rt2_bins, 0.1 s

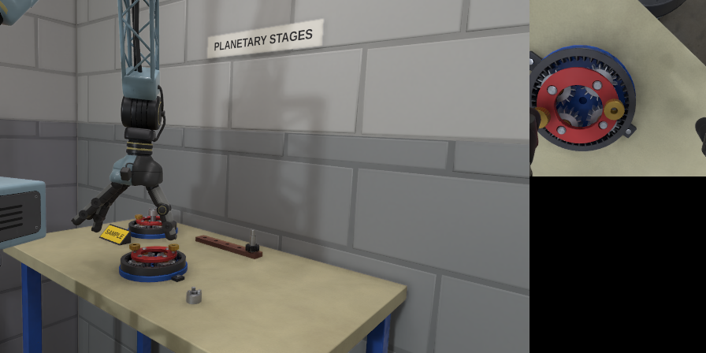R 540 10 106, -4 4 -100, -29 96 5, 152, tips 0 -90 177, 30 124 158, 0 90 178, -30 125 157. Base. Camera -239 -569 348, 94 31 -11, 32 -95 5

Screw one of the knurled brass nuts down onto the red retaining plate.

0 128 128 128 128 128 128 0 128 129 128 128 128 128 128 127 128 128 128 128 128 128 128
